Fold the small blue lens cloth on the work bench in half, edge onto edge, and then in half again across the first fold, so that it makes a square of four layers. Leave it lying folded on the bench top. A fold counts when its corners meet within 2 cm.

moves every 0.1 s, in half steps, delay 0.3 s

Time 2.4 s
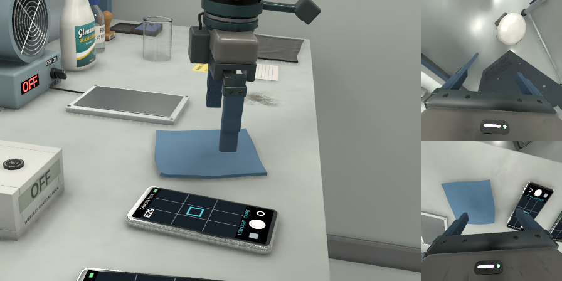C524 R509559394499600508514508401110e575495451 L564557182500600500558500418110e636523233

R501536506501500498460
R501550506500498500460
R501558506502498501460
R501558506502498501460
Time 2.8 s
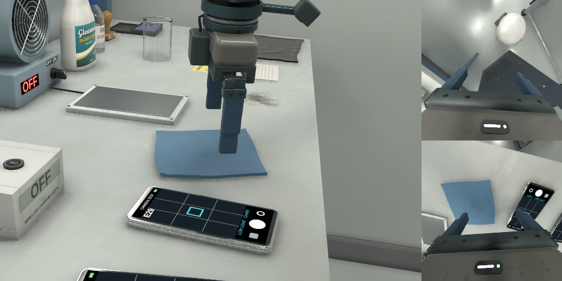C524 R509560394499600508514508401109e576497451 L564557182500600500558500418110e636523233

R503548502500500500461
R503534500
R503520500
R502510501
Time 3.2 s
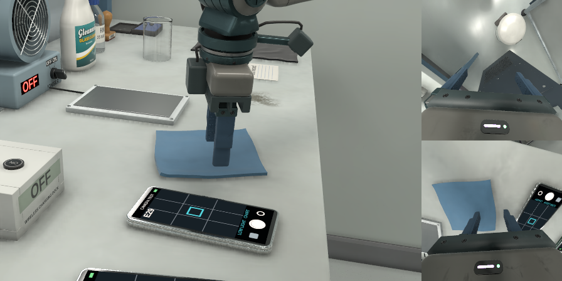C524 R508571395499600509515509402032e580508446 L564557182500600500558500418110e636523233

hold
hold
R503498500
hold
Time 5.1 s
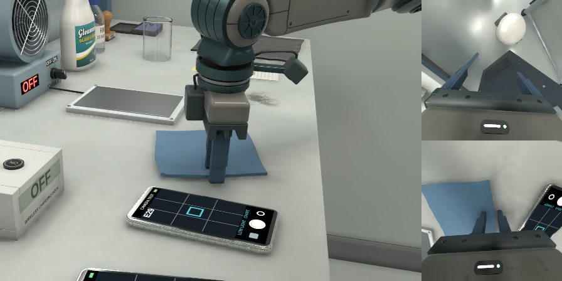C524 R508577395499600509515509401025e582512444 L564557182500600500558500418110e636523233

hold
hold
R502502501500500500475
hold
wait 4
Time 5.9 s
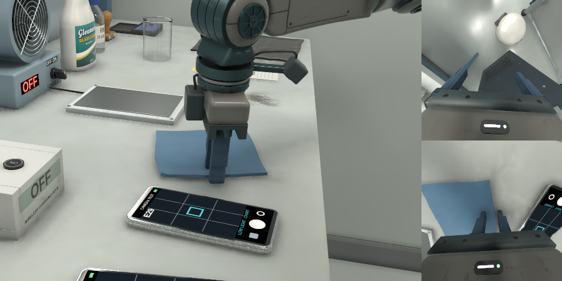C524 R508577396499600509515509401009e582512444 L564557182500600500558500418110e636523233

R504502498500500500500
hold
hold
hold
R503494500
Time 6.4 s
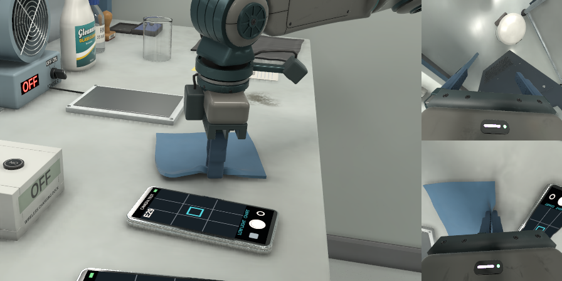C524 R508577396499600509515509402004e582512444 L564557182500600500558500418110e636523233

R504484498
R503468495
R504456491
R505454489
R505462489
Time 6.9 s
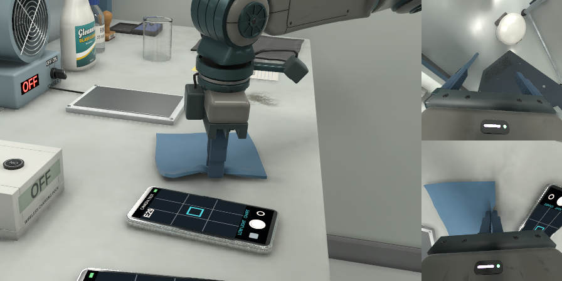C524 R508576395499600509515509402004e581511445 L564557182500600500558500418110e636523233

R505476493
hold
hold
hold
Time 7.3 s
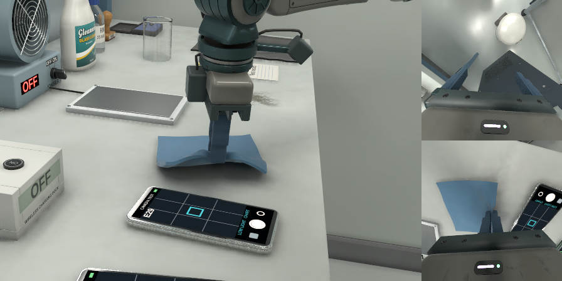C524 R509569394499600509515509402004e579507446 L564557182500600500558500418110e636523233

R503486510500502500500
R502476521502506501500
R499466543502510501500
R498466562502512501500
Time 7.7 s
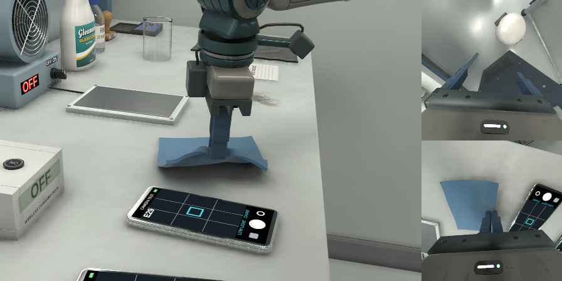C524 R509569394499600509514509401004e579506446 L564557182500600500558500418110e636523233

R498472579503514500500
R497484588503514500500
R496502585504516501500
R498518577504516501500
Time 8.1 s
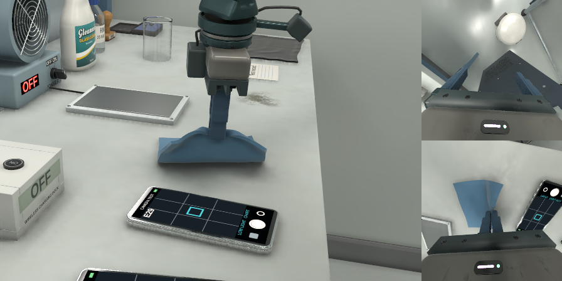C524 R508564401499599510509510401004e577496452 L564557182500600500558500418110e636523233

R500532559504514501500
R502536543503510502500
R502534526502506501500
R502530514
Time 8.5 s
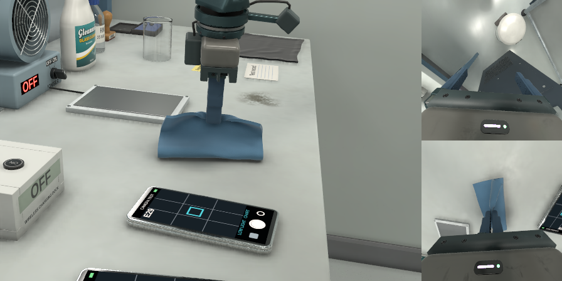C524 R507566417501599513499513401004e574474458 L564557182500600500558500418110e636523233

R504518505
hold
hold
hold
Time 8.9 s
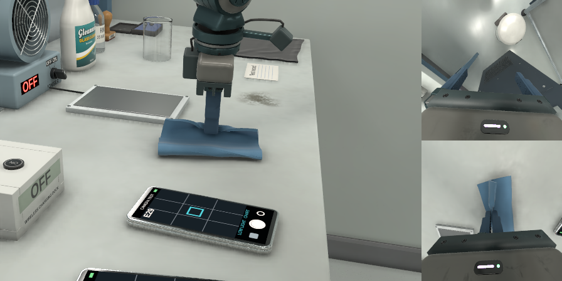C524 R507572420501599513497513401004e576480458 L564557182500600500558500418110e636523233

R504496505500502500527
R503496510500502497500
R502496511498502496500
R503494507497500493500
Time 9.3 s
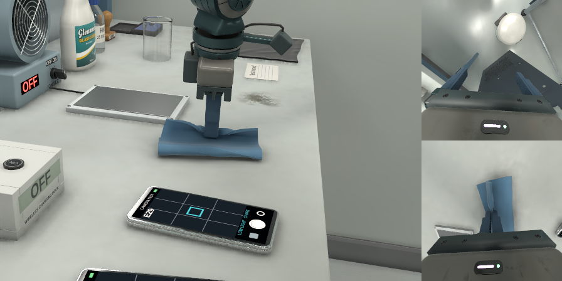C524 R507573420501599514497514401004e577483458 L564557182500600500558500418110e636523233

R504488505
R504482505498500496500
R504470505500500497500
R504460505500502497500
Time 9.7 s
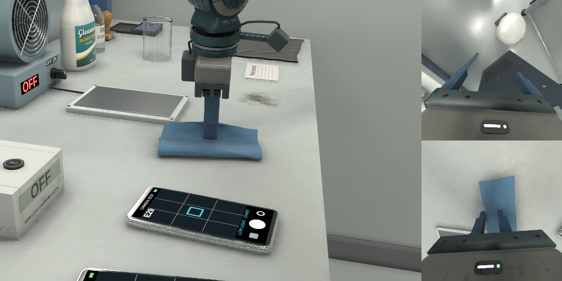C524 R507573422504599512497512401031e577482458 L564557182500600500558500418110e636523233

R500452503500510500500
R497450500500520500500
R491454496502538501500
R483458493502556501500
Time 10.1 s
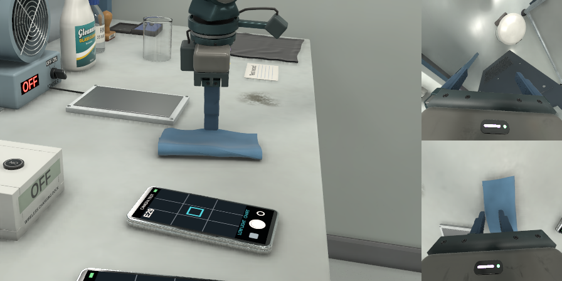C524 R507567422505599512495512401031e573471459 L564557182500600500558500418110e636523233

R477466491502574501500
R471474489503588500500
R469482485503596500500
R465488480503602500500
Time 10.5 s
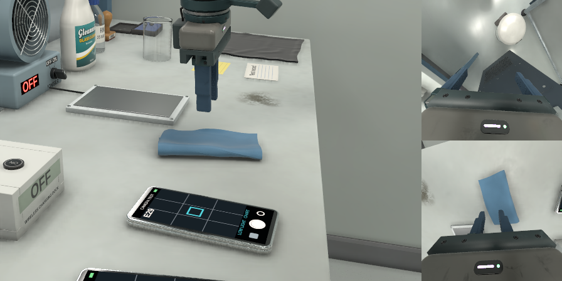C524 R503560421508599511466513407031e571469458 L564557182500600500558500418110e636523233

R462492478504600501500
R462496478504598501500
R463498479504588501500
R465500483502578501500
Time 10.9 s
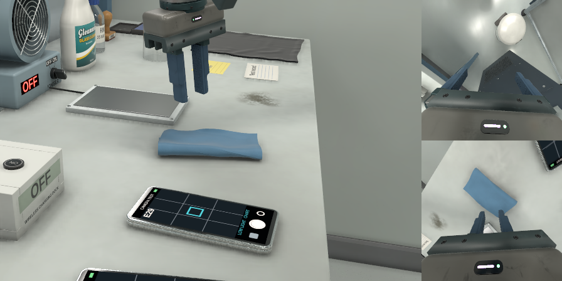C524 R497558419514599506420514442031e571488452 L564557182500600500558500418110e636523233

R471500485502558501500
R480500491502540501500
R490498493502522501500
R497498498
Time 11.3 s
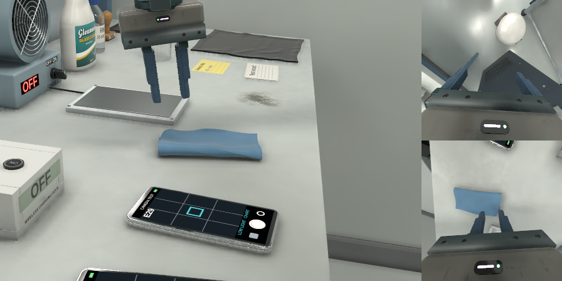C524 R490559415515599500402515486031e568498444 L564557182500600500558500418110e636523233

hold
hold
hold
R506498502499492502494
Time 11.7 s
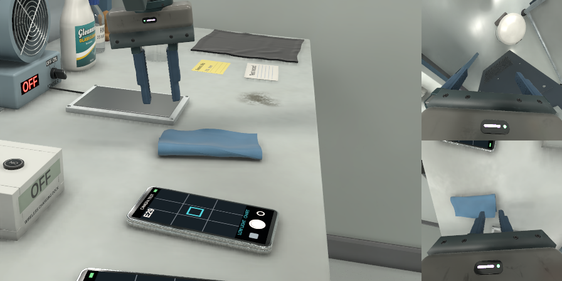C524 R488559415515599499401515496031e567500442 L564557182500600500558500418110e636523233

R509500504497484500500
R516502509494470501500
R522506513492456501500
R529510518488440499500
R534514521486430500500
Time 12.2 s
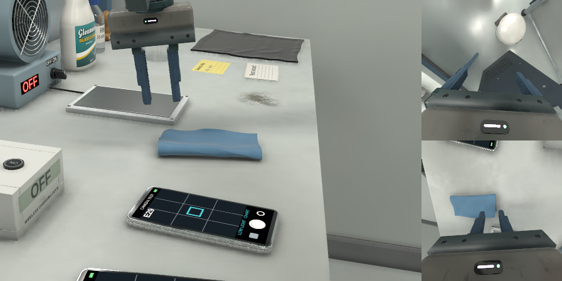C524 R489559415515599499402515490031e568499443 L564557182500600500558500418110e636523233

R536516525486420500500
R538518526484416501500
R539518527483412500500
R540518526483412500500
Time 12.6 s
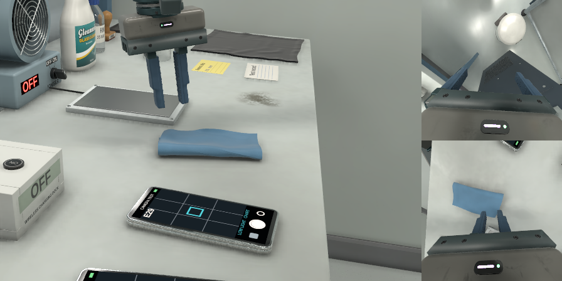C524 R493562418516599498412513455025e571494449 L564557182500600500558500418110e636523233

R540516526483414500500
R537514524484420501500
R533512523486428500500
R529512518488438499500
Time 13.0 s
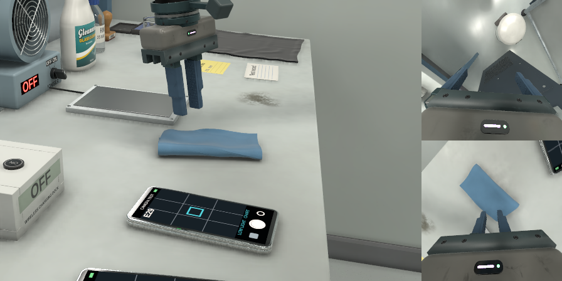C524 R499565422517599497441507420025e573488453 L564557182500600500558500418110e636523233

R522514513491454499500
R518518510494468501500
R511526505495482507500
R508532503495492511500
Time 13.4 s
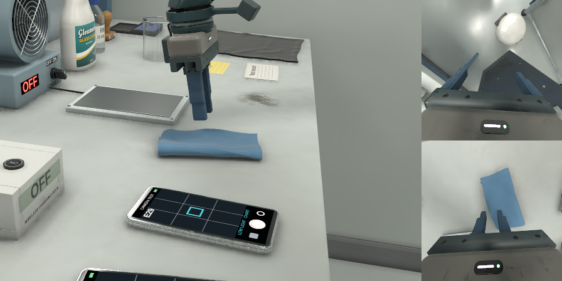C524 R504569426518598496486498401025e575481457 L564557182500600500558500418110e636523233

R504530501495498511500
R504524501496502509500
R503512500497502508500
hold
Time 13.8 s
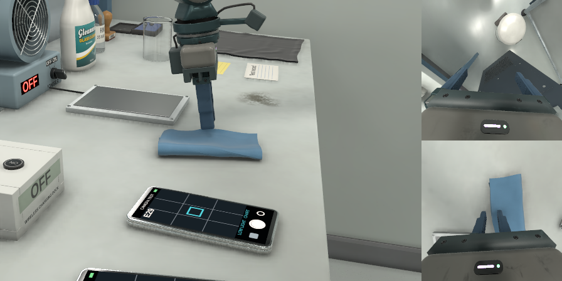C524 R506573427516599495497495400025e576482457 L564557182500600500558500418110e636523233

hold
R503500500500500500500
hold
hold
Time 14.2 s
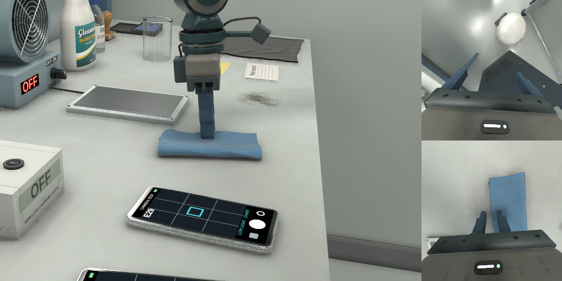C524 R506576427511599493496493400025e577482458 L564557182500600500558500418110e636523233

R504498501500500500476
hold
hold
hold
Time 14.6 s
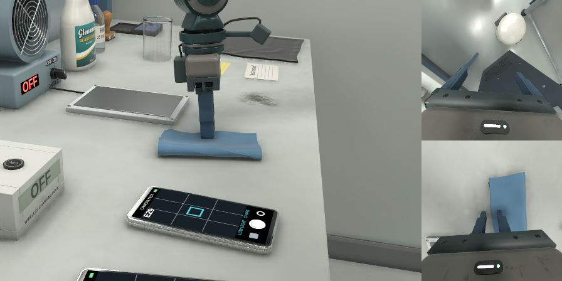C524 R506577427512599492496493400024e577482458 L564557182500600500558500418110e636523233

R503500502
hold
hold
R503502502
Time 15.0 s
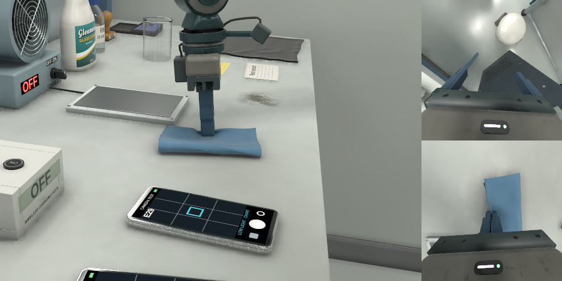C524 R506576427511599492497493400002e577482458 L564557182500600500558500418110e636523233

hold
hold
hold
hold
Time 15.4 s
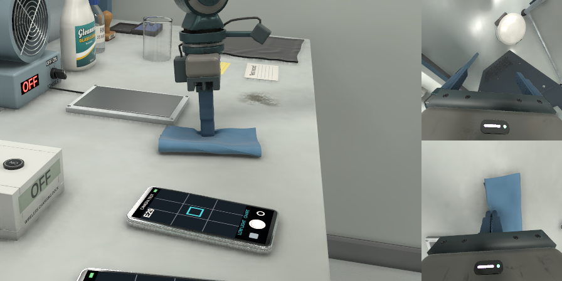C524 R506576427511599492497492400002e577482458 L564557182500600500558500418110e636523233

R503492500505500496500
R503482495509500494500
R502472487510500492500
R503464478510500492500
R502464472509500494500
R504470473508500496500
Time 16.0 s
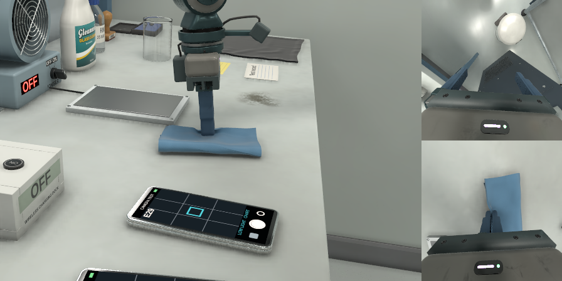C524 R506575427514599495496495400002e576483457 L564557182500600500558500418110e636523233

R504490483
R504508498
R505520511
R505522518
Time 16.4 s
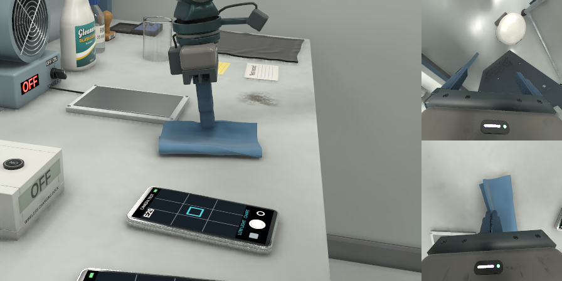C524 R506570422517599500496500400002e575486456 L564557182500600500558500418110e636523233

R505520518
R504514515
R503508510
hold
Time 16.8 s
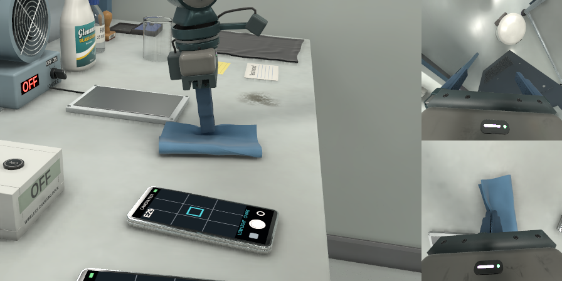C524 R506574424517598500496500400002e577489455 L564557182500600500558500418110e636523233

hold
hold
hold
hold
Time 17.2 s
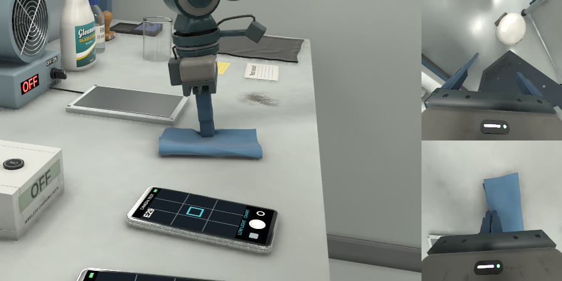C524 R506576425517598500496500400002e577491455 L564557182500600500558500418110e636523233

hold
R503498502
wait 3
R503484495
R505468486
R505450469502498501500
R505440455
R507444437502494504500
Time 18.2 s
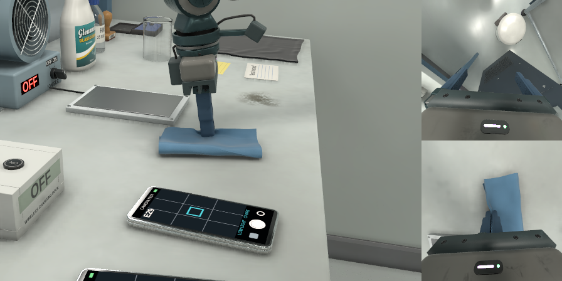C524 R506574425517598500496501400002e576489455 L564557182500600500558500418110e636523233

R507454427503492507500
R507472420503490507500
R506488421503490507500
R508504430503492507500
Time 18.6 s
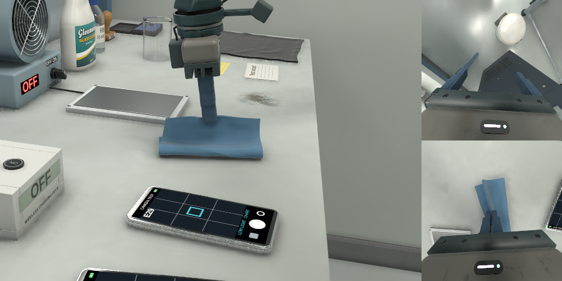C524 R506566417516599501498502400002e575484456 L564557182500600500558500418110e636523233

R506512443503494507500
R505510465
hold
hold
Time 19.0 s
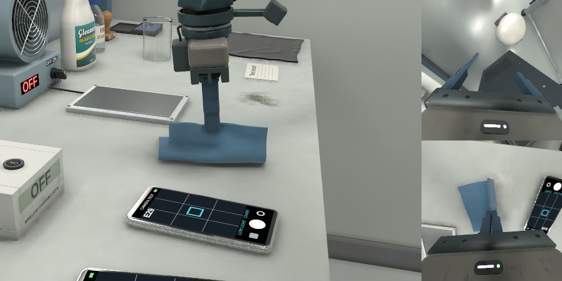C524 R507565403511599504504503400002e575496451 L564557182500600500558500418110e636523233

hold
R503496500
hold
R503490510502500501500
R503484519503502500500
R505480535504502501500
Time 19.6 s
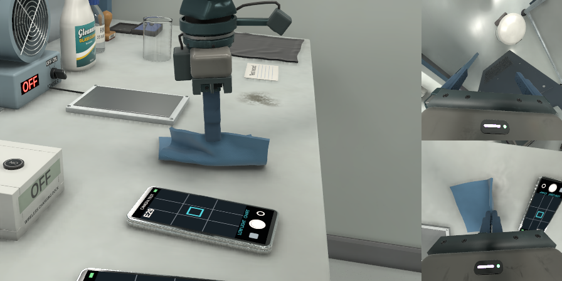C524 R507566401511599504505504400002e576500449 L564557182500600500558500418110e636523233

R502482546507504500500
R503490556507504500500
R500498559507504500500
R501508554507504500500
